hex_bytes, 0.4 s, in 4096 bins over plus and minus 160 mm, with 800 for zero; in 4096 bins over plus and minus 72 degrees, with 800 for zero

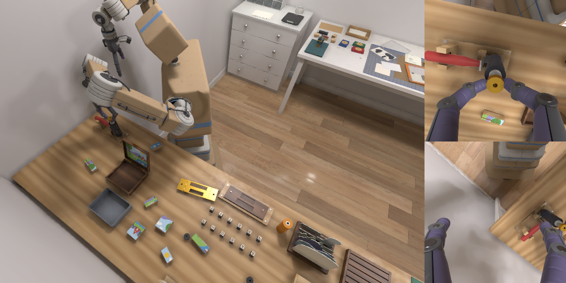R -450 651 939, 0 100 0, 15 0 -99, 126, tips 0 -74 146, 0 74 147. L -492 794 703, 0 100 -1, 95 0 -33, 19, tips 0 18 146, 0 -18 146. Base. Camera 945, 2 81 58, 100 -3 0

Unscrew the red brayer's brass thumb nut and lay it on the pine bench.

7F68008417F37E67550008008008008008008007D77FE75D7FF80081BF77800800800800800800800800800
